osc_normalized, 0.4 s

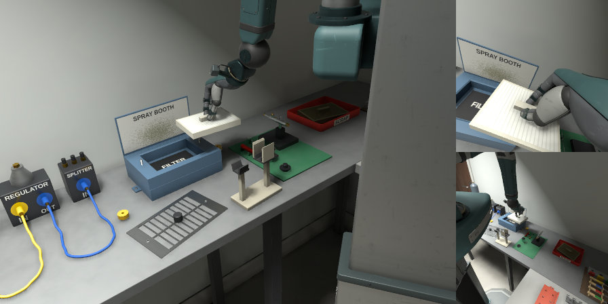R 223 535 168, -24 28 -93, 71 70 3, 3, tips 15 33 124, 16 58 126, 7 45 63. Camera -653 119 590, 80 33 -49, 35 -93 -7

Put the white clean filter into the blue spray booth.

[-0.305, 0.412, -0.131, -0.022, -0.032, 0.224, 1.00, 0.000, 0.000, 0.000, 0.000, 0.000, 0.000, 0.000, 0.000, 0.000]
